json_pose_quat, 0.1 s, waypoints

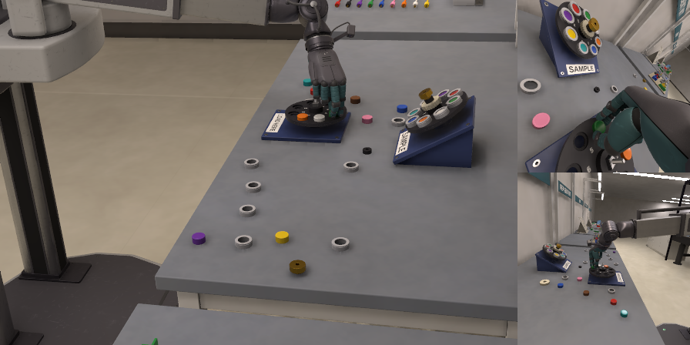R 755 -36 60, -1 -1 -100, 41 -91 0, 17, tips 14 30 122, 24 61 123, 6 63 123, -8 30 71, -17 31 63. Base. Camera 1008 -1847 831, -21 87 -45, 98 20 -7
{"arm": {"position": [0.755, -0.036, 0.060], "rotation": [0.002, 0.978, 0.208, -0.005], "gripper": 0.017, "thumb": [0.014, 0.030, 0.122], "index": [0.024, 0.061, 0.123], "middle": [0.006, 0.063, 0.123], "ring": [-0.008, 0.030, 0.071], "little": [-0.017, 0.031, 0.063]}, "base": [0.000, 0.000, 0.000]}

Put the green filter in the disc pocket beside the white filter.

{"arm": {"rotation": [0.001, 0.978, 0.207, 0.000], "gripper": 0.002, "thumb": [0.015, 0.034, 0.121], "index": [0.023, 0.058, 0.123], "middle": [0.006, 0.060, 0.121], "ring": [-0.009, 0.030, 0.070], "little": [-0.017, 0.031, 0.065]}}
